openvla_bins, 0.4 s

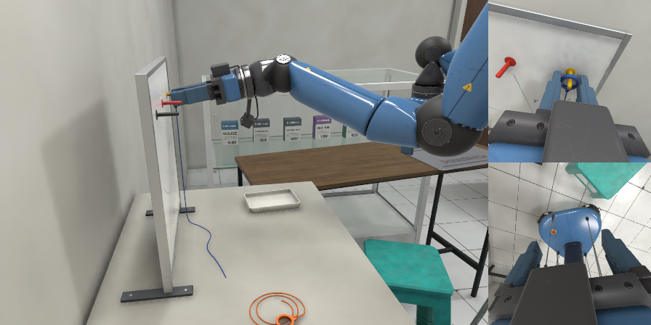R 443 -45 903, 2 93 36, 80 -23 55, 94. L -135 -134 726, -97 22 -4, -12 -36 93, 27. Base. Camera 426, -3 -93 -36

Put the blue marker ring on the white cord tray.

128 128 128 128 128 128 255 142 125 128 128 128 128 1 128 128 128
